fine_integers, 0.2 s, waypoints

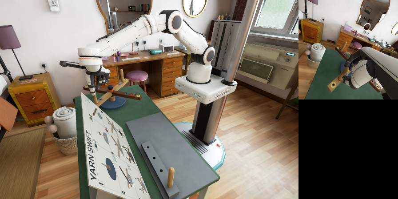R 739 -166 184, 11 -18 -98, -48 -87 11, 34, tips 22 41 176, 35 98 178, 9 94 177, -14 58 86, -31 57 78. Base. Camera 882 619 577, -47 -71 -53, -84 55 0
73889,-16645,18391,28911,-7314,2237,3365,2194,4087,17595,3546,9751,17806,889,9414,17681,-1419,5793,8582,-3120,5677,7833,0,0,0

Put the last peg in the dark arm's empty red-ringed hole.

73915,-16674,20802,28903,-7321,2213,3448,2163,3934,17607,3360,9476,17826,869,9449,17773,-1419,5793,8882,-3020,5477,8233,3,17,1
